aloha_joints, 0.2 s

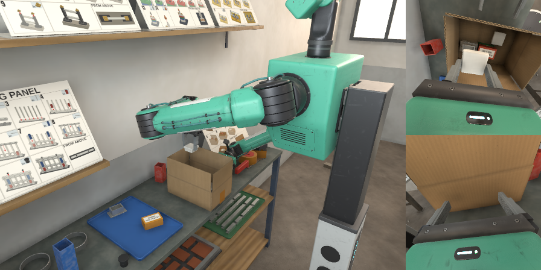R joints 30 34 -64 67 142 -57 63, 521 -96 865, -3 98 -22, 100 3 0, 110. L joints 73 21 -89 92 74 -86 -16, 576 37 1037, 0 1 -100, -100 -5 0, 53. Torso joints 835. Base. Camera -259 976 1619, 58 -72 -39, -78 -63 1
[1.277, 0.374, -1.562, 1.601, 1.287, -1.492, -0.286, 0.48, 0.519, 0.591, -1.120, 1.173, 2.482, -0.991, 1.105, 1.00, 0.835, 0.000, 0.000, 0.000]

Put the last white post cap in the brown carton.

[1.248, 0.315, -1.590, 1.576, 1.257, -1.463, -0.242, 0.44, 0.520, 0.592, -1.120, 1.177, 2.482, -0.989, 1.108, 1.00, 0.834, 0.000, 0.000, 0.000]
